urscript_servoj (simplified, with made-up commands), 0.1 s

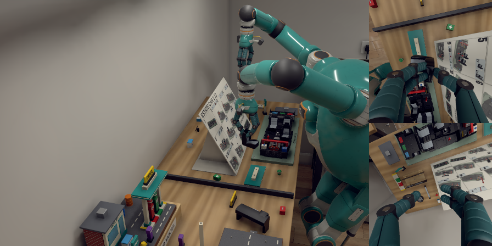R joints 112 90 -53 113 119 -113 -2, 386 -292 1130, 0 -1 -100, 51 86 -1, 40, tips 0 -29 145, 12 28 147, -12 28 147. L joints 139 56 -105 115 -65 71 49, 416 89 979, 1 4 -100, 88 -47 -1, 7, tips 0 12 145, 12 -14 146, -12 -12 146. Torso joints 428. Base. Camera 529 1381 1688, 9 -89 -46, -100 -7 -6
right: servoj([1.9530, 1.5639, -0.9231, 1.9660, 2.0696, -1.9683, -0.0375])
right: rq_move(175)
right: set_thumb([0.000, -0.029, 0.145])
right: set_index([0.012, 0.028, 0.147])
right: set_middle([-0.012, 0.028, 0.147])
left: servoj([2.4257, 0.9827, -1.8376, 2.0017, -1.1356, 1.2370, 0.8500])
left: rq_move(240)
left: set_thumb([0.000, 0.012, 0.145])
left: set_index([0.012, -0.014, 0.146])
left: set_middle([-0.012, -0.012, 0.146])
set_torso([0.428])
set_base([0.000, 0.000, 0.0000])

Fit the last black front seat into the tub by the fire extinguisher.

right: servoj([1.9565, 1.5645, -0.9210, 1.9651, 2.0710, -1.9705, -0.0370])
right: set_thumb([0.000, -0.028, 0.145])
left: servoj([2.4227, 0.8298, -1.7720, 1.9984, -1.1379, 1.2109, 0.7416])
left: rq_move(255)
left: set_thumb([0.000, -0.005, 0.137])
left: set_index([0.012, 0.000, 0.140])
left: set_middle([-0.012, 0.000, 0.141])
set_torso([0.427])
set_base([0.000, 0.000, -0.0001])
